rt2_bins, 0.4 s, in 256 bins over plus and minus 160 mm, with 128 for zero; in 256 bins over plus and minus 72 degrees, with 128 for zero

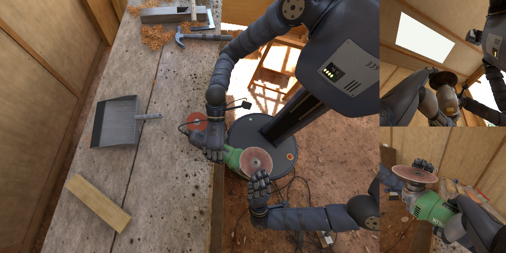R 472 -73 128, 6 45 -89, 80 51 31, 30, tips 24 23 122, 20 74 124, 4 63 124, -12 65 121, -28 69 109. L 435 31 173, -35 -91 20, -15 -16 -98, 96, tips 15 25 116, 21 -120 116, 4 -120 117, -12 -121 113, -29 -118 91. Camera 659 -17 793, -23 -31 -92, -77 63 -1

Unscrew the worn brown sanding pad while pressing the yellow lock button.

0 128 128 128 128 128 128 213 128 128 128 128 128 128 128 128 128 128 128 128 128 128 128 129 129 128 128 128 128 0 128 128 128 128 128 128 128 128 128 128 128 128 128 128 128
